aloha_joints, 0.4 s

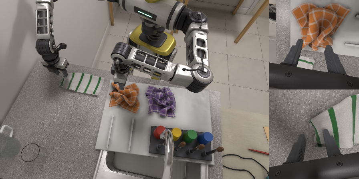R joints 104 47 -115 90 -81 75 -159, 491 -269 219, 0 -1 -100, -32 95 -1, 36. L joints 93 27 -82 103 95 -99 7, 407 67 314, 0 0 -100, 94 34 0, 46. Torso joints 444. Base. Camera 730 300 1011, -41 -22 -89, -52 85 3
[1.628, 0.467, -1.424, 1.799, 1.664, -1.730, 0.116, 0.42, 1.807, 0.823, -2.015, 1.563, -1.410, 1.308, -2.781, 0.33, 0.444, 0.000, 0.000, 0.000]

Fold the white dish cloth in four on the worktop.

[1.597, 0.275, -1.470, 1.615, 1.601, -1.673, 0.115, 0.39, 1.875, 0.816, -1.985, 1.572, -1.363, 1.385, -2.575, 0.52, 0.446, 0.000, 0.000, 0.000]
